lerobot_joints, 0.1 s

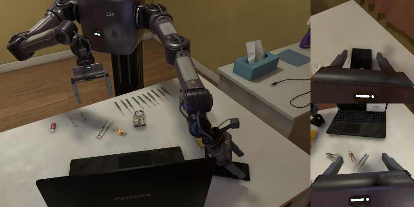R joints 71 19 -65 112 -73 -46 -58, 502 106 142, 60 47 -64, 61 -79 0, 110. L joints 85 35 -95 15 -70 -38 -20, 600 656 39, -4 72 -70, 100 5 0, 82. Torso joints 549. Camera 1241 543 725, -77 -21 -60, -26 96 0
{"right_j1.pos": 70.9, "right_j2.pos": 18.6, "right_j3.pos": -64.6, "right_j4.pos": 111.6, "right_j5.pos": -72.8, "right_j6.pos": -46.0, "right_j7.pos": -57.7, "right_grip.pos": 100, "left_j1.pos": 85.3, "left_j2.pos": 34.7, "left_j3.pos": -94.6, "left_j4.pos": 15.5, "left_j5.pos": -69.9, "left_j6.pos": -38.1, "left_j7.pos": -19.9, "left_grip.pos": 75, "t1.pos": 549.1}

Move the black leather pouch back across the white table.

{"right_j1.pos": 71.1, "right_j2.pos": 18.4, "right_j3.pos": -64.4, "right_j4.pos": 111.6, "right_j5.pos": -73.3, "right_j6.pos": -45.8, "right_j7.pos": -57.3, "right_grip.pos": 100, "left_j1.pos": 90.5, "left_j2.pos": 40.1, "left_j3.pos": -96.7, "left_j4.pos": 26.5, "left_j5.pos": -76.8, "left_j6.pos": -39.1, "left_j7.pos": -14.4, "left_grip.pos": 75, "t1.pos": 547.0}
